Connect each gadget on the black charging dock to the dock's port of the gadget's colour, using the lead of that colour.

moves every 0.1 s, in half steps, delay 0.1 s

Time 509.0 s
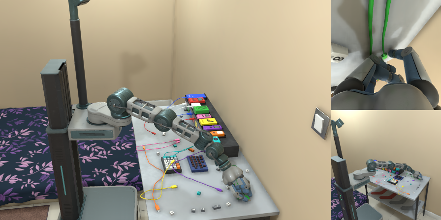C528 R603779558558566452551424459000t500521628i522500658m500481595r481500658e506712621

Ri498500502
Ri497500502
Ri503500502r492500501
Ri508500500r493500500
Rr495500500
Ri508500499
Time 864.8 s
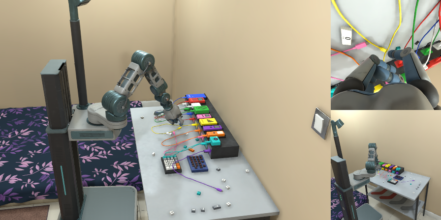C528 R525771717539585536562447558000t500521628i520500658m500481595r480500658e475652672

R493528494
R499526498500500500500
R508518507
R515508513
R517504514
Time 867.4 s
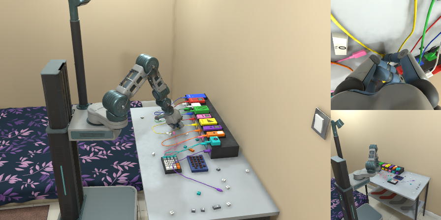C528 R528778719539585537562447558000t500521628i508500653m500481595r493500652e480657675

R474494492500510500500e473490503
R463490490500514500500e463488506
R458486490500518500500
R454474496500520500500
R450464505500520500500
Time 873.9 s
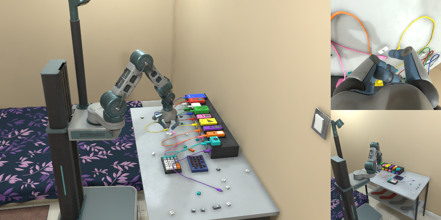C528 R512768700503596529509471595000t500521628i522500658m500481595r478500657e475648658

R503502501503442501500
R503504501502444499500
R503504501502444499500
R503504501503444501500
R505502502503442501500
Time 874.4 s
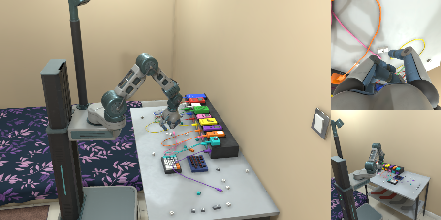C528 R512769700487595528460469586000t500521628i522500658m500481595r478500657e482652658

R503504503503442501500
R503504501501444502500
R503504501501444502500
R503502503501444502500
R502502504501446502500
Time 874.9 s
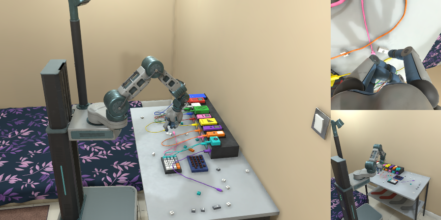C528 R512770700473594519423467554000t500521628i522500658m500481595r478500657e489657662

R502506504501458502500
R501510502500470500500
R501514502500484500500
R500518500e503518501
R500522500e505516502
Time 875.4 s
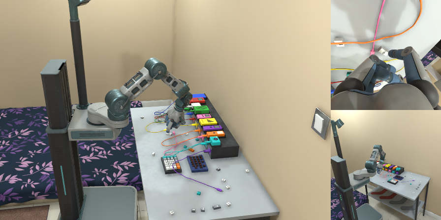C528 R513773701468594512412466534000t500521628i522500658m500481595r478500657e491661665

R500520500e506510504
R500520500e505514502
R500518500e506510504
R499512498e503508501
R501504502e501500502
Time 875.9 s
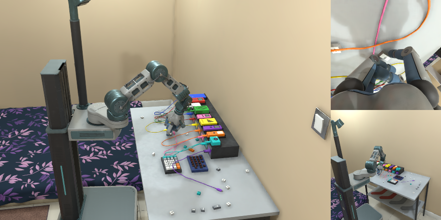C528 R512778701468594512412466534000t500521628i522500658m500481595r478500657e493664666

hold
hold
Ri492500500r508500500
hold
hold
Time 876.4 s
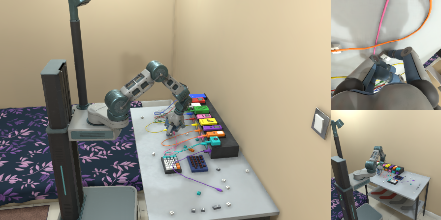C528 R512778701468594512412466534000t500521628i517500658m500481595r482500657e493664666

Rr504500500
Ri497500500r503500500
Ri496500499r504500500
Ri495500498r505500499
Ri494500497r506500498
Ri493500497r507500497
Ri493500496r507500496
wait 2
R499490498
R497480499500504500500
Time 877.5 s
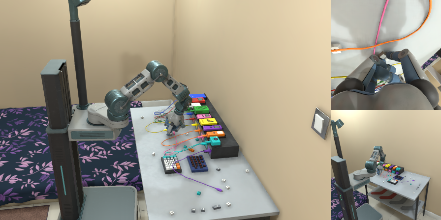C528 R512778701468594512412466534000t500521628i514500658m500481595r486500658e493663666

R495484498500522500500
R492492497500542500500
R489498494500554500500
R487498495502558499500
R487500495502560499500
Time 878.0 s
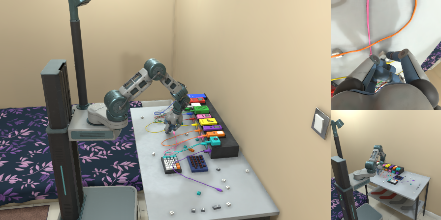C528 R511775700474594521427466560000t500521628i514500657m500481595r486500658e489658661

R488500497500560500500
R487500495501560502500
R485500496501560502500
R485498496500560500500e463484486
R486498498500558500500e463482490
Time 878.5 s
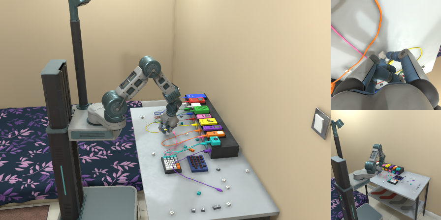C528 R507775699489594532470466589000t500521628i514500657m500481595r486500658e481653657

R486500498500558500500
R487502499500556500500
R488504499500542500500
R492508497500526500500
R497514499500514500500
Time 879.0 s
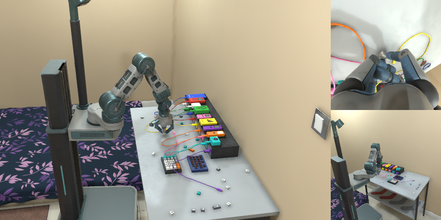C528 R504775699505594534513466593000t500521628i514500657m500481595r486500658e476650658

R500514500
R500508500
hold
R500500500
hold
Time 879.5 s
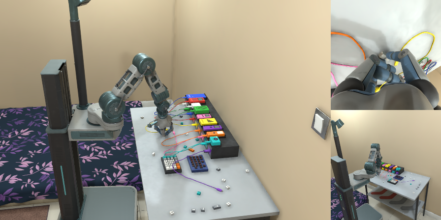C528 R504778699506594534517466592000t500521628i514500657m500481595r486500658e477651659

Ri507500500r493500500
Ri508500500r492500500
Ri508500500r492500500
Ri507500500r493500500
Ri502500500r498500500
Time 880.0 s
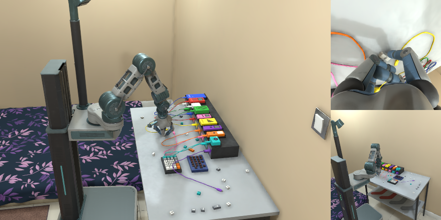C528 R504778699506594534517466593000t500521628i521500657m500481595r479500658e477651659

hold
Ri499500500
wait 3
R500486500
R499470498
R498460496
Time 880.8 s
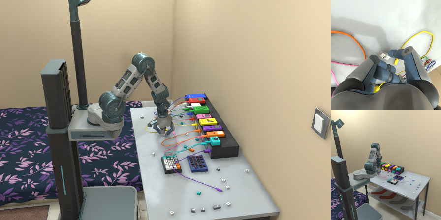C528 R504775699506594534517466592000t500521628i522500657m500481595r478500658e475649658

R498458495
R498464496
R501474497
R502486499
hold
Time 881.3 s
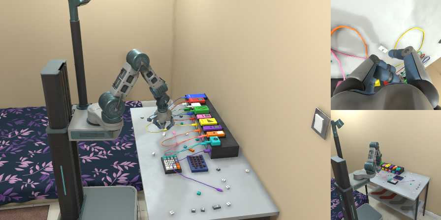C528 R504767698506594534517466593000t500521628i522500657m500481595r478500658e469644654

hold
hold
hold
hold
hold
Ri498500500r502500500
hold
Ri498500500r502500500
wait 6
R512500503504492500500
R527502507510486498500
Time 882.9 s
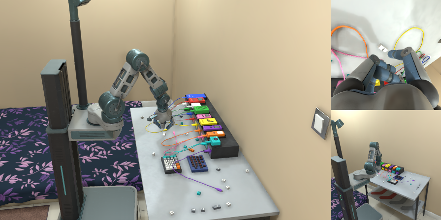C528 R504767698506594534516466593000t500521628i520500657m500481595r480500658e470645654

R543504512514478498500
R549504515519474498500
R550504515520472500500
R549504511518474501500
R539504509514480502500
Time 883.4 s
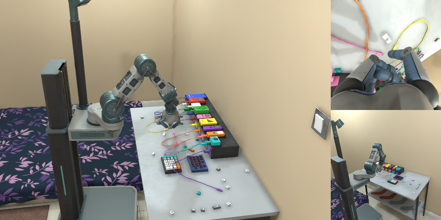C528 R516767701498588548496452588000t500521628i520500657m500481595r480500658e483653650

R526502508512486501500
R513502505
R504500500502498499500
hold
hold
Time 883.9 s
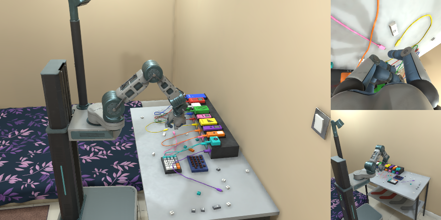C528 R520768703493585553489447584000t500521628i520500657m500481595r480500658e487657649

hold
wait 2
R498520501500498500500
R496540502500496500500
R498542501500496500500
R500532500
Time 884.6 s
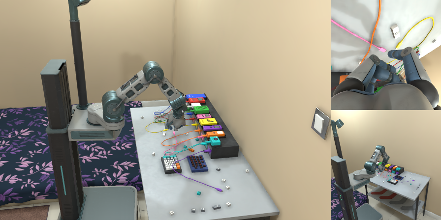C528 R520773703492585553487447584000t500521628i520500657m500481595r480500658e491661650

R498524501
R498520501
R500512500
hold
hold
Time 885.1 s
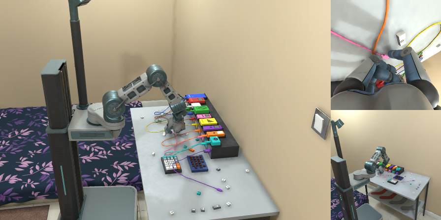C528 R520778703492585553487447584000t500521628i520500657m500481595r480500658e493664651

hold
Ri485500495r515500494
Ri481500491r519500491
Ri482500490r518500490
Ri483500489r517500489
Ri483500488r517500488
hold
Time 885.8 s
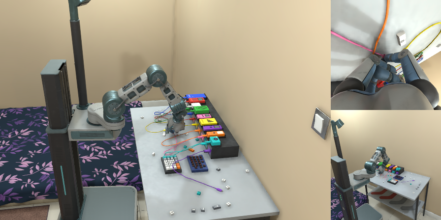C528 R520778703492585553487447584000t500521628i508500652m500481595r493500652e493664651

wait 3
R496482500
R489466500
R472462497500498500500
R456468496
R445478490500502500500e455472487
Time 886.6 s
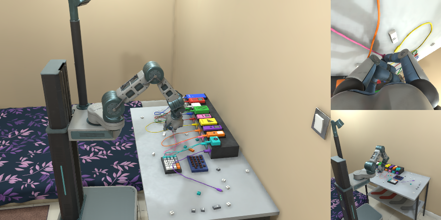C528 R514771703492585552486447584000t500521628i508500652m500481595r493500652e487657650

R439486486500506500500
R436496480501510502500
R440502479501514502500
R448506477500514500500
R459506477500512500500
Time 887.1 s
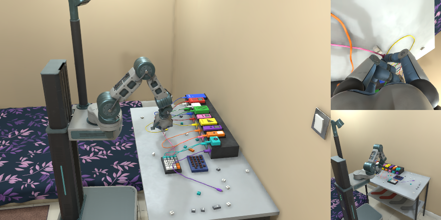C528 R499770698497585553494447584000t500521628i508500652m500481595r492500652e476652646

R493506485
R525504493498498501500
R539504498
R532504499500496500500
R517502499
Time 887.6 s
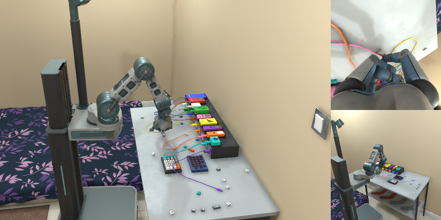C528 R503771695497585553495447585000t500521628i508500652m500481595r493500652e478653645

hold
hold
hold
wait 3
R504492498
R505488498501498502500
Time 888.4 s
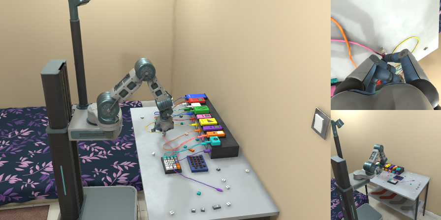C528 R504771695497585553494447585000t500521628i508500652m500481595r493500652e478653645

R504498498
R502512499
R500518500
R500518500
R500518500
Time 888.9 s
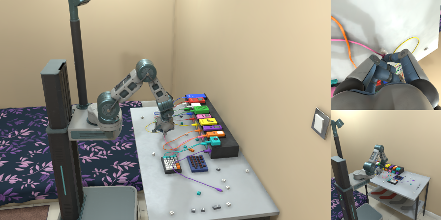C528 R504773695496584553494446584000t500521628i508500652m500481595r493500652e481655645

R500516500
hold
hold
hold
hold
Ri512500506r487500506
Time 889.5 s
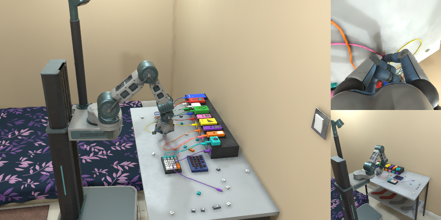C528 R504775695496584553494447584000t500521628i508500652m500481595r493500652e482656645

hold
hold
hold
hold
Rr499500500
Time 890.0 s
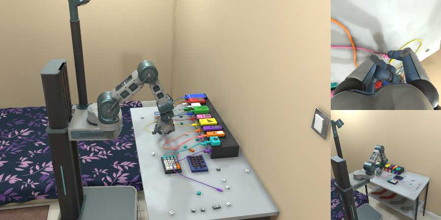C528 R504775695496585553494447584000t500521628i519500658m500481595r480500658e482656645

Ri501500500
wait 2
R499500503500494500500
R498500505500490500500
R497500508500488500500
R497500508500488500500
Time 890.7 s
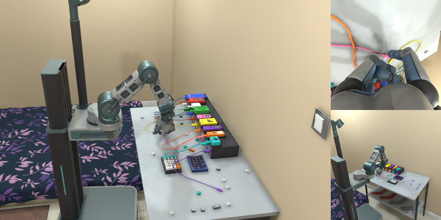C528 R504775696493585553490447584000t500521628i520500658m500481595r480500658e482657645

hold
hold
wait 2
R498502501
hold
hold
